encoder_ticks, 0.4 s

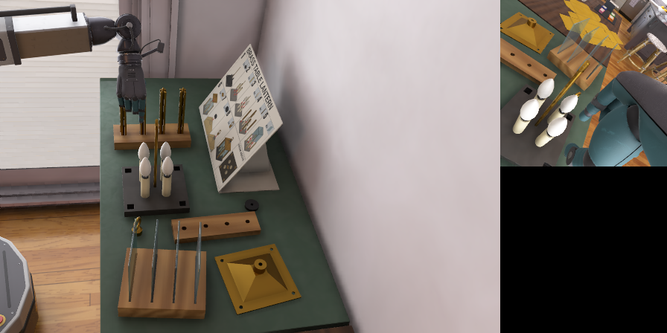R joints 1 92 154 -38 -95 100, 689 -123 1023, 7 -3 -100, -20 -98 1, 15, tips 15 23 122, 15 72 123, 7 34 82, -8 31 75, -18 31 66. Torso joints 697. Base. Camera 410 -1237 1906, 38 64 -67, 91 -39 15
2055,3096,154,1618,967,3188,15,15,23,122,15,72,123,7,34,82,-8,31,75,-18,31,66,697,0,0,2048

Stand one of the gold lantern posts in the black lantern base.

1955,3116,205,1637,866,3226,16,15,23,122,15,72,123,6,36,86,-8,32,77,-18,33,71,697,0,0,2048
